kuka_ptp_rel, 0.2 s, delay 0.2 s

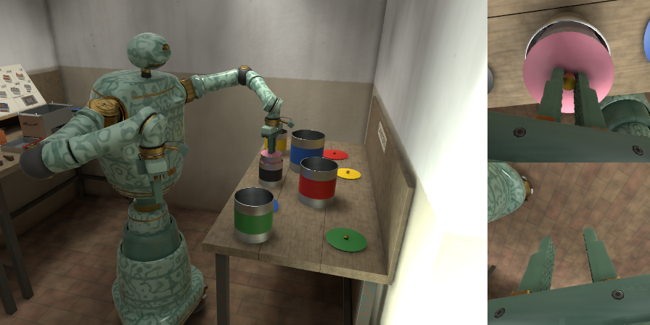R joints 68 76 -46 120 143 -136 42, 384 -375 1066, 1 0 -100, 77 -64 0, 33. L joints 116 56 -122 105 121 -85 60, 474 312 979, 2 0 -100, -17 -98 0, 13. Torso joints 339. Base. Camera 963 -1049 1537, -38 83 -39, 91 42 1

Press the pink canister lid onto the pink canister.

R: PTP_REL {A1 -0.02, A2 0.05, A3 0.02, A4 0.04, A5 0.00, A6 0.04, A7 -0.03}
L: PTP_REL {A1 -2.20, A2 -0.37, A3 -0.02, A4 -0.53, A5 -2.17, A6 2.01, A7 -0.38}
L: GRIP(0.4)
